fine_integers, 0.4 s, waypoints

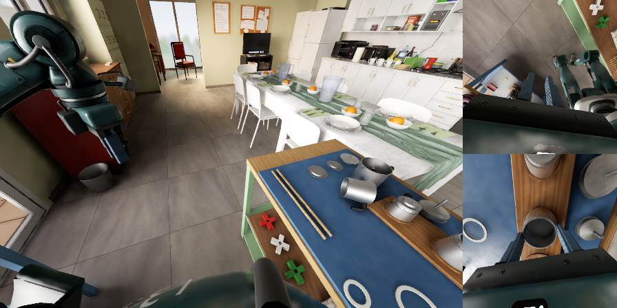R 371 -542 911, 5 10 -99, 70 -72 -3, 65. L 335 320 1095, -1 1 -100, -41 -91 0, 23. Base. Head 11 39. Camera 114 16 1314, 77 15 -62, 19 -98 0
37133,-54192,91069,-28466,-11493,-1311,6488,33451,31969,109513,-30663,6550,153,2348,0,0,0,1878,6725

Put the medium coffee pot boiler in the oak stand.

37133,-54192,90869,-28483,-11498,-1240,7787,33394,32007,109449,-30715,6660,137,2348,-5,-5,2,1878,6725
